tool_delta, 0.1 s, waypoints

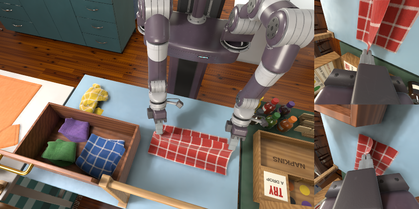R 19 764 361, 5 89 -45, -18 45 88, 2. L 323 760 288, -4 89 -45, 26 45 86, 2. Base. Camera 1657, 1 84 55, 100 -1 0

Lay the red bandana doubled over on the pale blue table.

R491527513503499496498 L502531512499500500498 B500500500
